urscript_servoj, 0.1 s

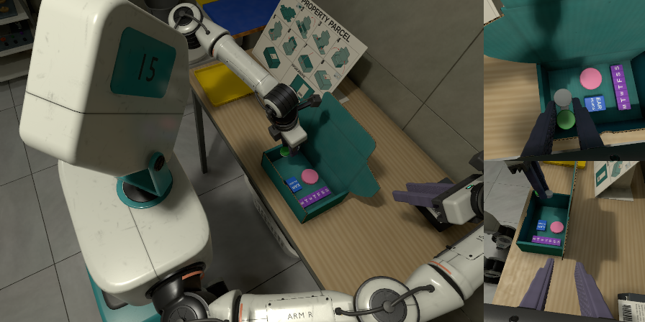R joints 110 30 -96 33 -48 103 -77, 594 -236 254, -3 57 -82, 100 0 -4, 35. L joints 116 22 -105 102 -85 77 78, 492 58 126, 31 1 -95, 0 -100 0, 28. Torso joints 282. Base. Camera 73 -311 891, 30 44 -85, 87 -49 5
servoj([1.9144, 0.5231, -1.6689, 0.5765, -0.8400, 1.8032, -1.3353]) # right
rq_move(185) # right
servoj([2.0304, 0.3822, -1.8389, 1.7771, -1.4782, 1.3408, 1.3675]) # left
rq_move(200) # left
set_torso([0.282])
set_base([0.000, 0.000, 0.0000])

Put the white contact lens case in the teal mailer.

servoj([1.9141, 0.5228, -1.6687, 0.5747, -0.8395, 1.8039, -1.3362]) # right
servoj([2.0275, 0.3828, -1.8362, 1.7785, -1.4817, 1.3327, 1.3664]) # left
rq_move(225) # left
set_base([0.000, 0.000, 0.0001])
